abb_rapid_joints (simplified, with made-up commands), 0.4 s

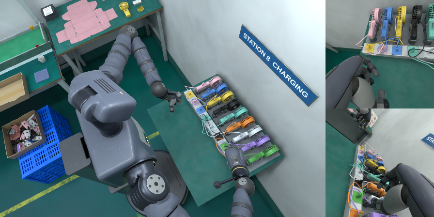R joints 54 73 -84 112 -50 23 97, 446 -195 180, 25 31 -92, 24 90 37, 12, tips 15 28 125, 15 66 126, 6 44 74, -10 40 66, -21 40 59. L joints 86 54 -122 141 -142 72 -39, 345 158 170, -14 -41 -90, -78 -52 35, 18, tips 17 -24 106, 17 -70 107, 6 -44 74, -10 -40 66, -21 -39 60. Torso joints 815. Base. Camera 164 -349 1224, 9 46 -88, 89 -44 -14
T_ROB_R: MoveAbsJ [53.6,72.6,-83.9,112.1,-49.7,22.5,96.9], v10, fine, tool0;
T_ROB_R: g_MoveTo 12.1;
T_ROB_R: Set_thumb [15.3,27.9,124.6];
T_ROB_R: Set_index [15.3,66.4,125.5];
T_ROB_R: Set_middle [6.0,43.6,74.1];
T_ROB_R: Set_ring [-9.8,39.8,66.1];
T_ROB_R: Set_little [-21.1,39.5,59.1];
T_ROB_L: MoveAbsJ [86.2,54.4,-121.9,140.9,-142.0,72.2,-39.4], v10, fine, tool0;
T_ROB_L: g_MoveTo 18.0;
T_ROB_L: Set_thumb [16.7,-24.0,106.3];
T_ROB_L: Set_index [17.1,-70.4,107.2];
T_ROB_L: Set_middle [6.3,-43.5,74.2];
T_ROB_L: Set_ring [-9.7,-40.1,66.2];
T_ROB_L: Set_little [-21.5,-38.7,59.9];
Set_torso [814.5];
Set_base [0.0,0.0,0.0];

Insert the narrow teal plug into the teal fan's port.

T_ROB_R: MoveAbsJ [36.4,84.9,-72.3,111.6,-20.3,32.6,61.9], v300, fine, tool0;
T_ROB_R: g_MoveTo 11.6;
T_ROB_R: Set_thumb [14.8,27.2,124.1];
T_ROB_R: Set_index [15.2,66.0,125.5];
T_ROB_R: Set_middle [5.7,42.9,73.5];
T_ROB_R: Set_ring [-9.9,39.8,66.2];
T_ROB_R: Set_little [-21.6,39.7,58.6];
T_ROB_L: MoveAbsJ [86.2,54.4,-121.9,140.9,-142.1,72.2,-39.4], v10, fine, tool0;
T_ROB_L: g_MoveTo 17.7;
T_ROB_L: Set_thumb [16.6,-23.8,106.3];
T_ROB_L: Set_index [17.0,-70.5,107.2];
T_ROB_L: Set_middle [6.4,-43.3,73.8];
T_ROB_L: Set_ring [-9.7,-40.1,66.1];
T_ROB_L: Set_little [-21.1,-39.2,59.6];
